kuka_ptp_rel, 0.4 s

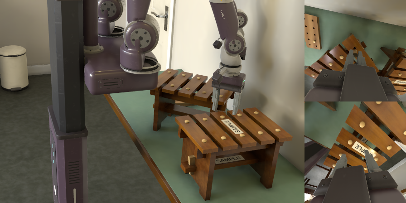R joints 23 -2 56 103 0 23 -69, 321 -300 253, 0 0 -100, 72 -70 0, 56. L joints -24 41 27 65 1 46 24, 504 -15 247, 0 -1 -100, 0 -100 1, 14. Torso joints 843. Base. Camera -352 -1385 842, 33 85 -42, 94 -34 5

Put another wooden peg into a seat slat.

L: PTP_REL {A1 0.15, A2 0.99, A3 0.28, A4 -0.39, A5 0.02, A6 -0.87, A7 -0.18}
L: GRIP(0.0)
